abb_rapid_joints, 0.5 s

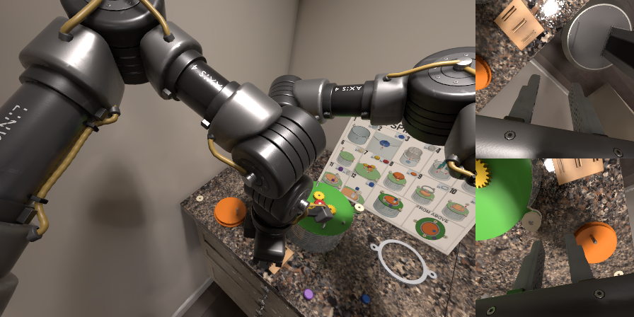R joints 101 1 -112 82 -70 14 125, 544 -32 162, 0 0 -100, -72 69 0, 26. L joints 114 -7 -105 121 -63 11 -54, 340 -19 212, 0 0 -100, -100 3 0, 36. Torso joints 878. Base. Camera 132 12 668, 72 9 -69, 13 -99 0
T_ROB_R: MoveAbsJ [101.3,0.9,-112.1,82.0,-69.7,14.3,125.4], vmax, fine, tool0;
T_ROB_R: g_MoveTo 26.2;
T_ROB_L: MoveAbsJ [113.5,-7.0,-104.8,121.4,-63.0,10.9,-53.8], vmax, fine, tool0;
T_ROB_L: g_MoveTo 36.3;
Set_torso [877.8];
Set_base [0.0,0.0,0.0];

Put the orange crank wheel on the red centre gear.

T_ROB_R: MoveAbsJ [101.3,1.2,-112.1,82.2,-69.6,14.2,125.3], vmax, fine, tool0;
T_ROB_L: MoveAbsJ [113.5,-7.3,-104.8,121.0,-63.0,11.0,-53.9], vmax, fine, tool0;
Set_base [0.0,0.0,8.8];
